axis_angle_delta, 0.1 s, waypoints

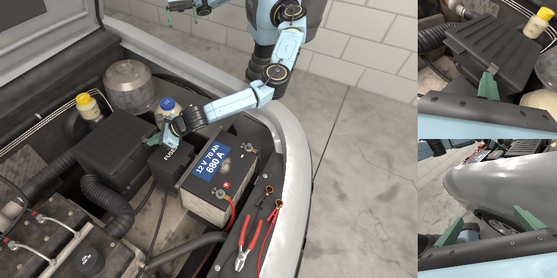R 413 -64 951, 5 84 -55, 100 -9 -5, 110. L 652 522 835, 76 -21 -61, -26 -96 1, 0. Camera 585 1103 1550, -15 -60 -79, -97 25 0

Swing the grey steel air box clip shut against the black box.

right position: 0.1 0.0 -0.1
left position: 1.9 -2.0 -0.5; rotation: 0.41 0.91 0.06 0.6
